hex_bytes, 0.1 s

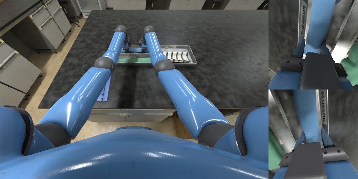R 75 531 736, -11 90 43, 1 -43 90, 54. L -59 531 739, 13 89 43, -1 43 -90, 54. Base. Head 0 60. Camera 1345, 0 87 50, 100 0 0

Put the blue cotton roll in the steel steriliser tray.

8048007D480B7FE80262D8048037DE800800800638800800800800800
